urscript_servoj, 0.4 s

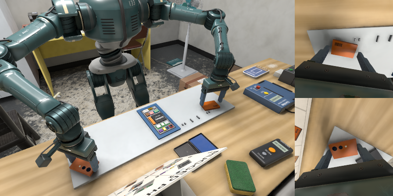R joints 76 52 -94 81 -96 74 -100, 508 -332 36, 0 0 -100, -76 -64 0, 79. L joints 81 48 -101 87 85 -73 25, 500 271 44, 0 0 -100, -27 -96 0, 88. Torso joints 404. Base. Camera 869 -296 533, -68 40 -61, 51 86 -1
servoj([1.3247, 0.9075, -1.6335, 1.4151, -1.6804, 1.2949, -1.7435]) # right
rq_move(72) # right
servoj([1.4207, 0.8302, -1.7550, 1.5264, 1.4778, -1.2695, 0.4428]) # left
rq_move(51) # left
set_torso([0.404])
set_base([0.000, 0.000, 0.0000])

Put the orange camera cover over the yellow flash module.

servoj([1.3610, 0.8238, -1.6245, 1.4978, -1.6958, 1.3536, -1.7398]) # right
rq_move(86) # right
